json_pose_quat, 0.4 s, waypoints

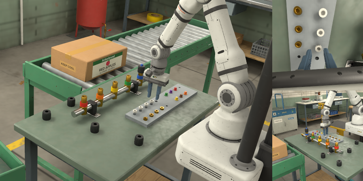R 471 -77 62, 0 0 -100, 97 25 0, 30. Base. Camera -378 1245 866, 52 -73 -45, -77 -63 12
{"arm": {"position": [0.471, -0.077, 0.062], "rotation": [0.001, -0.612, -0.791, 0.001], "gripper": 0.030}, "base": [0.000, 0.000, 0.000]}

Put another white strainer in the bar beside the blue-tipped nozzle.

{"arm": {"position": [0.473, -0.075, 0.041], "rotation": [0.001, -0.613, -0.790, 0.001]}}
